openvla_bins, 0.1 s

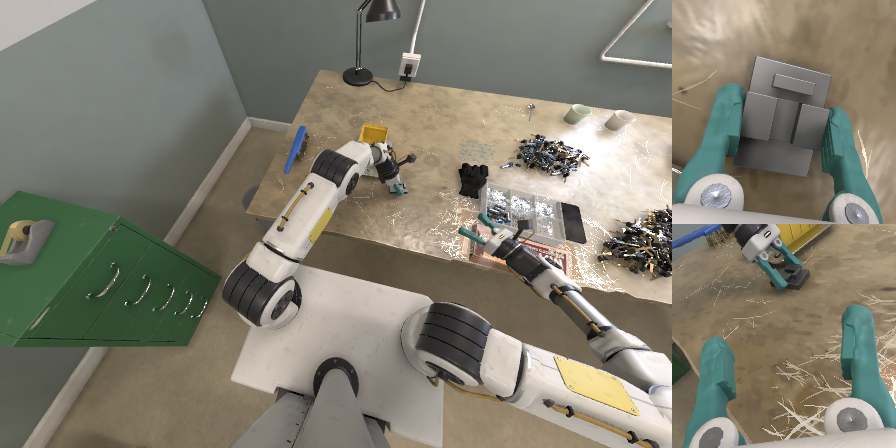R 406 1 664, -54 -63 56, 83 -48 27, 72. L 244 -149 872, 53 41 74, 0 88 -48, 50. Camera 716, 0 -48 -88

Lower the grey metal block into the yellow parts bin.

128 128 128 128 128 128 255 128 125 124 127 127 126 143
